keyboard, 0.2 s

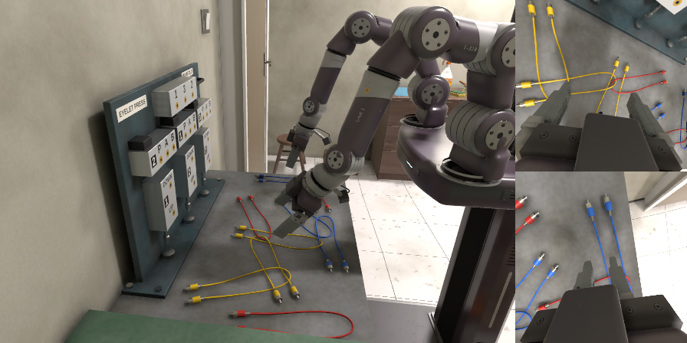R 120 505 1167, -32 95 7, 17 -2 99, 28. L 57 459 730, -56 79 27, 7 -28 96, 94. Base. Camera 592, 0 42 91, 100 0 0

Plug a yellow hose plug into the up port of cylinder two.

R> a22 r3 s50 i1 e1 j4 L> d6 r3 s1 i12 e1 j2
